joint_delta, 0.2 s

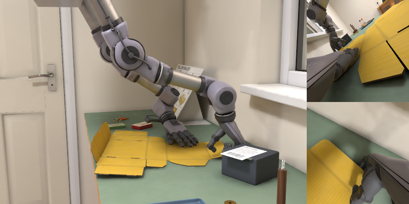R joints 20 -3 53 7 -59 5, 490 -200 809, -39 21 -90, 91 -2 -40, 25, tips 15 19 108, 23 74 110, 5 44 74, -11 40 66, -27 38 59. L joints 20 -6 36 55 -59 -111, 408 37 752, 5 -25 -97, -14 96 -26, 36, tips 56 -104 74, 31 -150 88, 5 -161 92, -21 -151 89, -45 -124 82. Torso joints 724. Base. Camera 3 -1272 1180, 23 96 -16, 97 -24 -1

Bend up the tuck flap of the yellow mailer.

R498501506500496500500t500500500i500500500m500499500r500501500l500500499 L499491491443525534485t500501501i499510513m500514518r501510513l501503504 T499 B500500500
